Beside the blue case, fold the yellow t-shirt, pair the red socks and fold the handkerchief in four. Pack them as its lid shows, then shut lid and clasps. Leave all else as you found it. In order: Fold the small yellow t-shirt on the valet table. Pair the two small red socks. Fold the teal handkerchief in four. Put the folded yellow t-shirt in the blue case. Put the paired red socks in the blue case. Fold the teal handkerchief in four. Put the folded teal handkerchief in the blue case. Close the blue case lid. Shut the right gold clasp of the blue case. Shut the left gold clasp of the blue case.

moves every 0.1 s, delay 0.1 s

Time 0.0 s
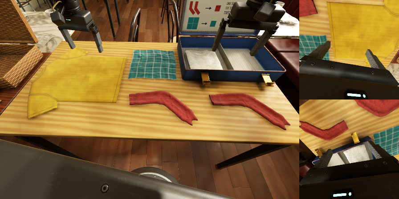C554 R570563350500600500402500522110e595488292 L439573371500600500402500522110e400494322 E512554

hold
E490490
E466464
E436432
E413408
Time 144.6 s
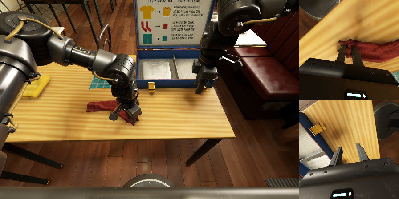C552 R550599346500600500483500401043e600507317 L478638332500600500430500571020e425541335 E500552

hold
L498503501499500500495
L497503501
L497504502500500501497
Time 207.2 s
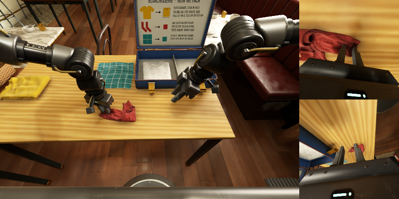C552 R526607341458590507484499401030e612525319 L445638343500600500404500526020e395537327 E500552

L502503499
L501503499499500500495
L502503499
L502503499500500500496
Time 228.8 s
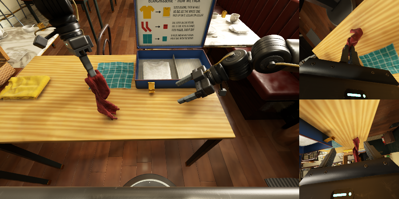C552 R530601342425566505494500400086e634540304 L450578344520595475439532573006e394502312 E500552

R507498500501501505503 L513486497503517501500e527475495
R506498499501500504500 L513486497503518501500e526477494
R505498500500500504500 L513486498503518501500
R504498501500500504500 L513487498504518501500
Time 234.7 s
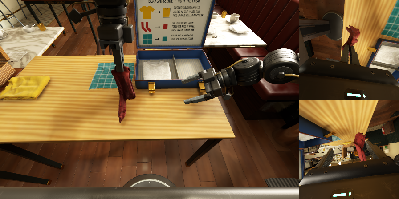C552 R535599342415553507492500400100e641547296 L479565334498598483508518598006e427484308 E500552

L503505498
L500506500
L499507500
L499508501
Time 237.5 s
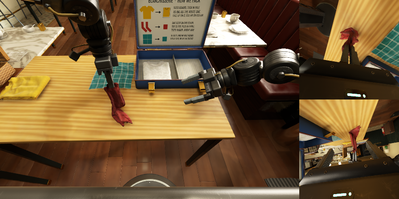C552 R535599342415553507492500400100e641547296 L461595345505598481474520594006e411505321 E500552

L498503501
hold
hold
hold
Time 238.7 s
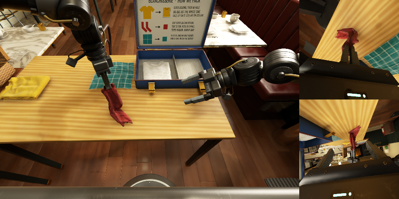C552 R535599342415553507492500400100e642547296 L457599348510598481454522586005e405510321 E500552

L490508504499487499500
L488508504499487499500
L488509504499487499500
L488508504499487499500
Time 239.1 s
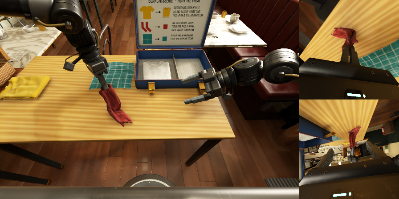C552 R535599342415553507492500400100e641547296 L452602350515597482439523576005e399513321 E500552

L489508503499487499500
L488509502500487499500
L488509502500487499500
L488509503499487499500
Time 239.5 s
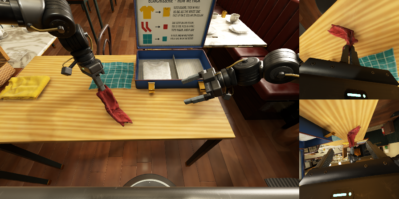C552 R535599342415553507492500400100e641547296 L447606352519597484426525562005e392517319 E500552

L488509503499487499500
L487509503499487498500
L487509502499487498500
L487509502499488498500e486507493
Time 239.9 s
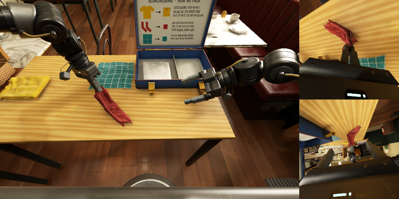C552 R535599342415553507492500400100e641547296 L442610353524596487416527547005e386522317 E500552

L487509502499488499500
L488509502499488499500
L488510502499488498500
L488510502500489498500
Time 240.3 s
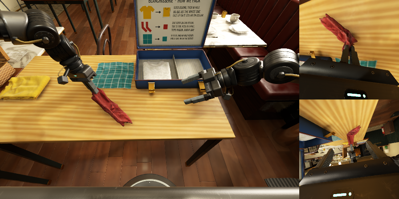C552 R535599342415553507492500400100e641547296 L436614354529595490409530529005e378527314 E500552

L488510502500489498500
L489509501500489498500
L488510499500489498500
L488510498500489498500
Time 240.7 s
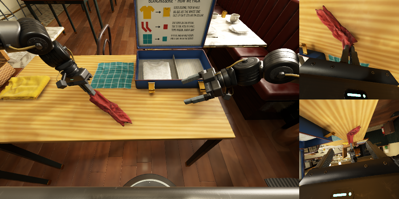C552 R535599342415553507492500400100e642547296 L432618355532594494407533516005e374530311 E500552

L488510498500489498500
L488510497500489498500
L488509497500489498500
L489509497500490498500
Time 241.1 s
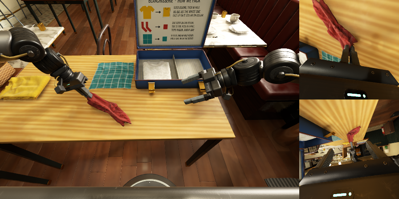C552 R535599342415553507492500400100e641547296 L427622354535594500406535501005e368535307 E500552

L490509497500492499500
L491509497500492499500
L492508497500493499500
L492509497500494498500
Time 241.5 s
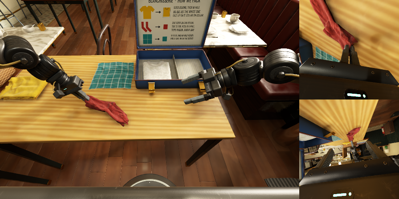C552 R535599342415553507492500400100e641547296 L423626353537593505408537490005e363539302 E500552

L493508498500495499500e496503495
L493508498500495499500
L494507498500495499500
L494507498500495499500
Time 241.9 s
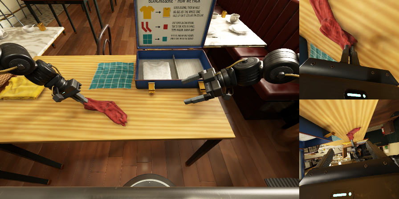C552 R535599342415553507492500400100e641547296 L419630352538592508410539481005e360541299 E500552

L495507498500496499500
L495507498500496499500
L496507498500497499500
L496506498500497499500
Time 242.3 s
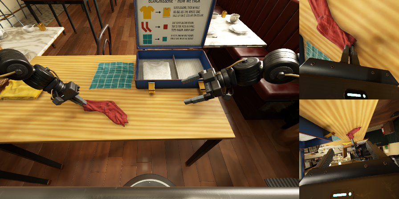C552 R535599342415553507492500400100e641547296 L418633351539592510411540477005e358543297 E500552

L496506498
L497506498501498500500
L499504499501499500500
hold
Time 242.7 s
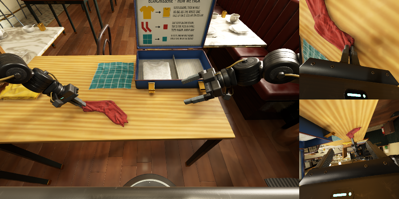C552 R535599342415553507492500400100e641547296 L416635350539591511413541474005e357545295 E500552

hold
hold
hold
L499500500499502504500
L500500500497503508500
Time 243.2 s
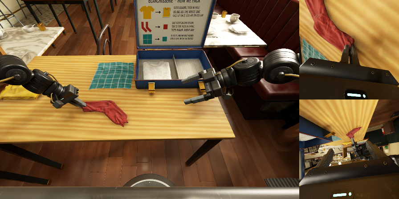C552 R535599342415553507492500400100e641547296 L416636350539591512413541474005e357545295 E500552

L501500500497504511500
L500501500497504512500
L500501500497505514500e519495522
L500501500496505515500
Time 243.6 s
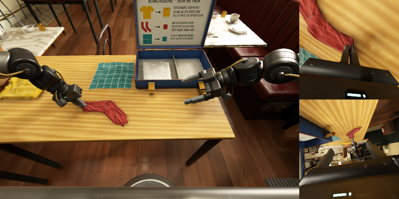C552 R535599342415553507492500400100e641547296 L416636350525597506406526478005e362542302 E500552

L500501500496504514500
L500501501497503511500
L500502500498502509500
L499503500499501508500
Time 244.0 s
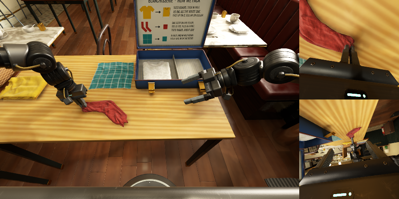C552 R535599342415553507492500400100e641547296 L416636350508600500402508483005e371540311 E500552

L499504500499501506500
L499505500500501504510
L499504499500500502507
L498503499500500500512
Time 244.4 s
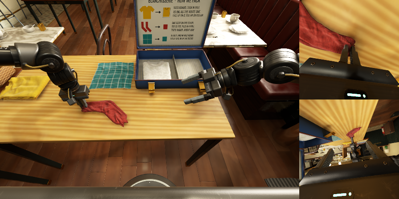C552 R535599342415553507492500400100e641547296 L416637350500600500401500484014e375539315 E500552

L497501499
L496500499500500500516
L495500499
L495500500500500500508
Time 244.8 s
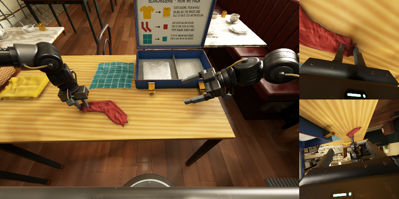C552 R535599342415553507492500400100e641547296 L415638350500600500401500484028e375539314 E500552

L495501499
L495500499
L497498499
L499495500
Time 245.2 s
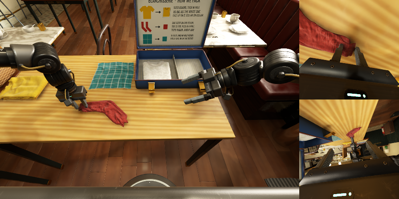C552 R535599342415553507492500400100e641547296 L412637350500600500401500484036e373539313 E500552

L500493500500502500500
L500492500
L500492500500503500500
L500493500500504500500
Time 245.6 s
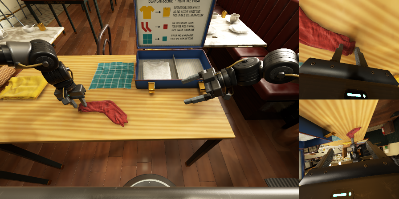C552 R535599342415553507492500400100e641547296 L412635349500600500401500486036e373538312 E500552

L500492500500505500500
L500492500500505500500
L500492500500505500500
L500492500500506500500
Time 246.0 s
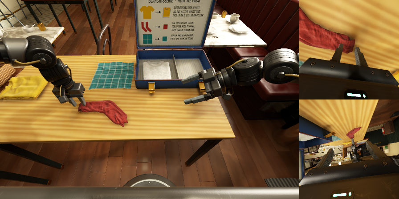C552 R535599342415553507492500400100e641547296 L412632350500600500400500493036e373536312 E500552

L501491500500507500500
L503491499500508500500
L507490498500513500500e506488502
L511489498500517500503e507488503
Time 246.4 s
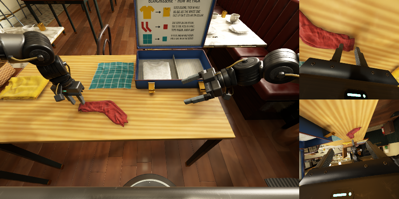C552 R535599342415553507492500400100e641547296 L413628349500600500400500504036e373534311 E500552

L513490497500517500500
L512492496500515500500
L511493497500514500500
L511494497500514500500
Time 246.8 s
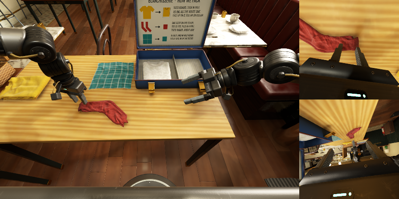C552 R535599342415553507492500400100e641547296 L418624348500600500404500527039e375530312 E500552

L513494497500515500500
L514494497500515500500
L514494496499516500500
L513494496499515500500
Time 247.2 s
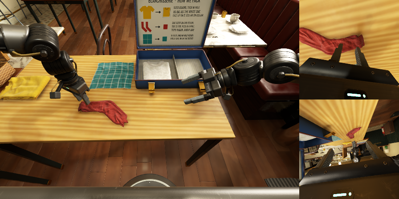C552 R535599342415553507492500400100e641547296 L423622347500600500412500547039e378528314 E500552

L508496497500509500500
hold
hold
L500500500500500500500
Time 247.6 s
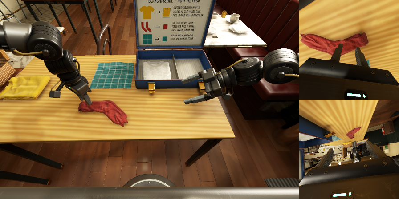C552 R535599342415553507492500400100e641547296 L426620346500600500418500557039e380527315 E500552

L501500500500501500500
L506498498500507500500
L512497497500513500500e508494504
L515495496500516500500e509491504
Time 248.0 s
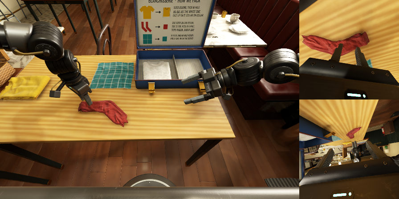C552 R535599342415553507492500400100e642547296 L428620345500600500422500562039e381526315 E500552

L515495496500516500500e509493504
L514497496500515500500e508494504
L513498496500514500500
L512498496500514500500
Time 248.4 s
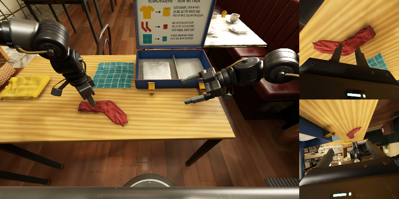C552 R535599342415553507492500400100e641547296 L434618344500600500437500578039e385523317 E500552

L513498496500514500500
L512499496500513500500
L512500496500513501500
L512501495500513501500
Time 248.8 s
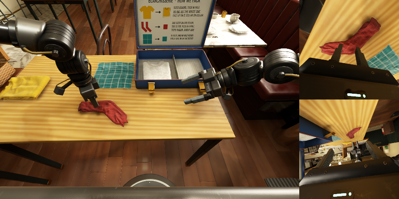C552 R535599342415553507492500400100e641547296 L439618342499600500454500589039e388522319 E500552

L512500495500513501500
L512500495499513502500
L512501495499513503500
L512502495500514504500
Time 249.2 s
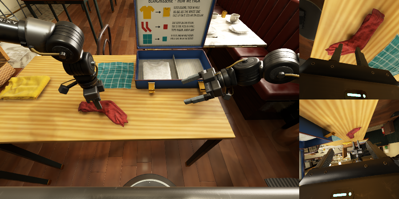C552 R535599342415553507492500400100e641547296 L445618340496600500474499596039e396521323 E500552

L512502494500514504500
L512501494500513504500
L512501494500513505500e524493507
L511502495500513505500
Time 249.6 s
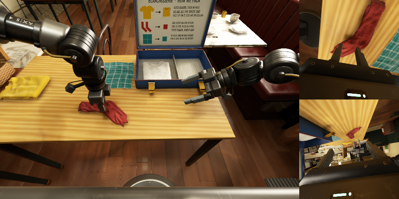C552 R535599342415553507492500400100e641547296 L449619338491600501491498600039e402521325 E500552

L512502495500513505500
R500500500 L512502495500513505500
L511502494500512505500
L510501494500512505500
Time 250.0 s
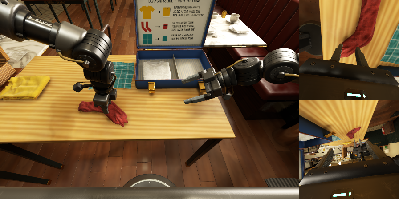C552 R535599342415553507492500400100e641547296 L454620336484599503510498600039e412519328 E500552

L510501495500511505500
L509502495501511505500
L509503495501510505500
L508502496501509505500
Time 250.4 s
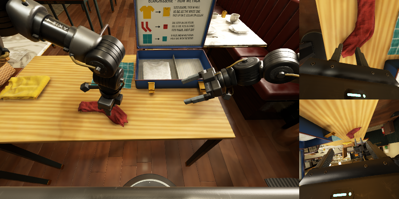C552 R535599342415553507492500400100e641547296 L458620333478597507526499597039e422518330 E500552

L509502496500509504500
L510503495501511505500e531493499
L510504494502511506500e540489496
L511504493503511507500e542492496
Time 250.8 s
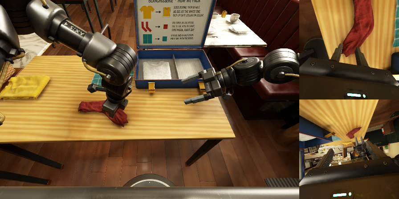C552 R535599342415553507492500400100e642547296 L462622331472595512540500592039e433518330 E500552

L511504493503511507500
L510505494503511507500
L509506495503510506500
L508506496504509506500
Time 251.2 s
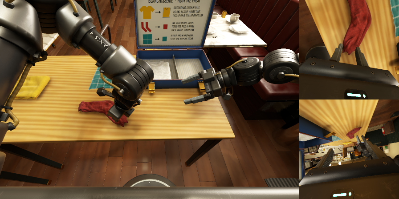C552 R535599342415553507492500400100e641547296 L466624329465591521553501585039e449517329 E500552

L508506495504509506500
L506506495504508506500
L505507496505507506500
L503507497506506506500
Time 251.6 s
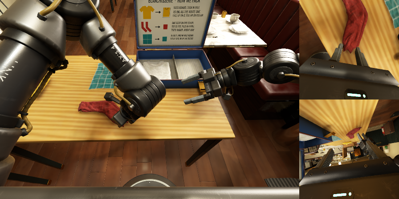C552 R535599342415553507492500400100e641547296 L469626327461587531563501578039e462520327 E500552

L503507497506505505500
L501504498504503503500
hold
hold
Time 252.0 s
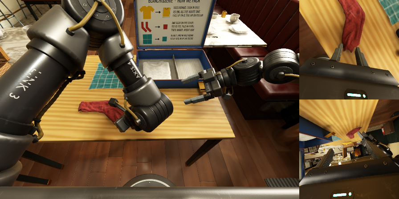C552 R535599342415553507492500400100e641547296 L470629326458582539568500574039e472525324 E500552

hold
L498504503499501500500
L496508505
L494511507500502500500
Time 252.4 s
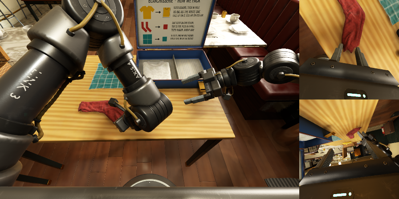C552 R535599342415553507492500400100e641547296 L469630327458582539568500573039e472525325 E500552

L493511507
L494510507500502500500
L494509507
L497506505500501500500
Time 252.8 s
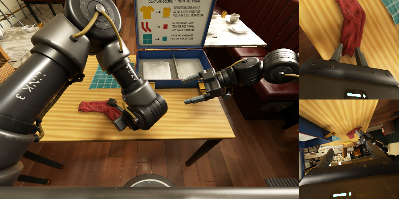C552 R535599342415553507492500400100e641547296 L467634330459582540570500571039e470529327 E500552

hold
hold
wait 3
L499501500
L499502500
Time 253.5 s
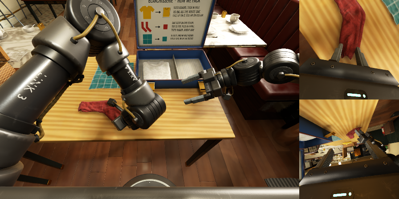C552 R535599342415553507492500400100e641547296 L466635331459582540570500571039e469530327 E500552

L500502499
L500502500
L500502500
L500503500
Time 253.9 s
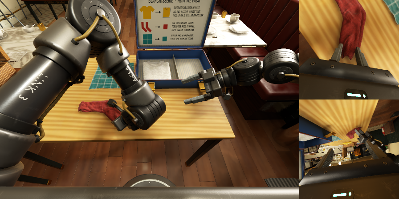C552 R535599342415553507492500400100e641547296 L466636331459582540570500571039e469531328 E500552

hold
L500502500
L500502500
L500503500
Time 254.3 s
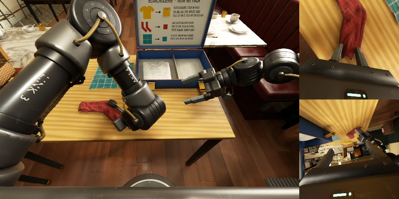C552 R535599342415553507492500400100e641547296 L466637331459582540570500571039e469532328 E500552

L500503500
hold
hold
L500502500499500500497
hold
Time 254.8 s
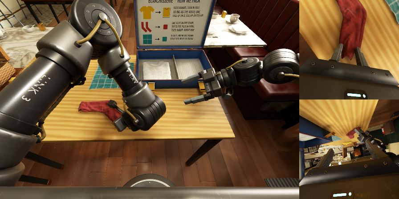C552 R535599342415553507492500400100e641547297 L466637331459582540570500571039e469533328 E500552

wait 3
L499503500
hold
hold
L499502500
hold
hold
L499503499500500500500
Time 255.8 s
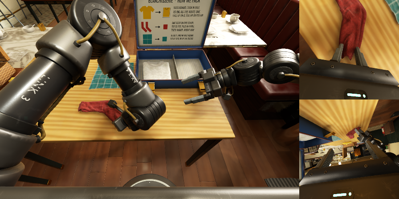C552 R535599342415553507492500400100e641547296 L466637331459582540570500571036e469532328 E500552

hold
L499502500
hold
hold
hold
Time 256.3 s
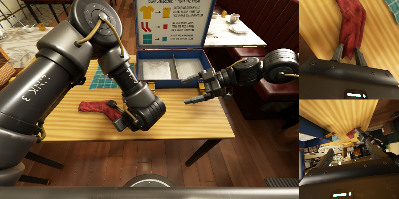C552 R535599342415553507492500400100e641547296 L466637331459582541570499571036e469533328 E500552

hold
L499503499
hold
hold
hold
hold
L499502500
hold
hold
L499503499
hold
hold
hold
hold
L499502500
hold
hold
L499503499
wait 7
L499502500
hold
L499503500
hold
hold
hold
hold
hold
L499502499499500500496
hold
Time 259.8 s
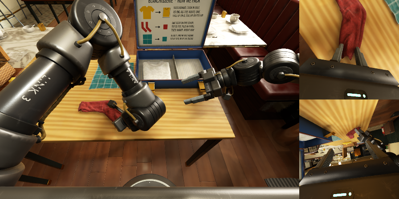C552 R535599342415553507492500400100e641547297 L466637331459582541570499571036e469533328 E500552

L499503500
hold
hold
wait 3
L499502499
